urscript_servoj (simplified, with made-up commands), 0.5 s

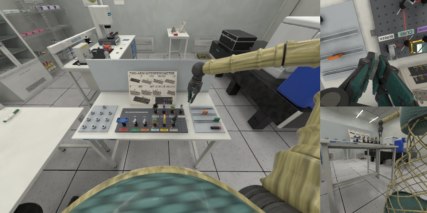R joints 131 48 37 110 -70 -64 -98, 696 -308 1035, 0 0 -100, 60 80 0, 8. Torso joints 708. Base. Camera 131 -10 1558, 70 -8 -71, -12 -99 0
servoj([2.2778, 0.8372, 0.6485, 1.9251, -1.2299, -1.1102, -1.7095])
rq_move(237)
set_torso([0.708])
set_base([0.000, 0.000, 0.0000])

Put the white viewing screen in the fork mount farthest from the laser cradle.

servoj([2.2311, 0.7860, 0.7296, 1.9082, -1.2155, -1.1261, -2.0394])
rq_move(254)
set_base([0.000, 0.000, 0.0003])
